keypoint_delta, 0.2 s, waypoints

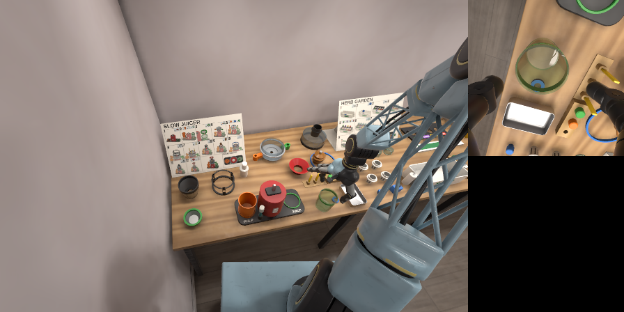R 441 826 514, -1 100 2, -48 -2 87, 99, tips 0 -63 176, 30 125 157, 0 60 178, -30 120 161. Base. Camera 984, 0 76 65, 100 0 0

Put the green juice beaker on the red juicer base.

R502505500504499496500499504t500500500i500500500m500500500r500504496 B500500500
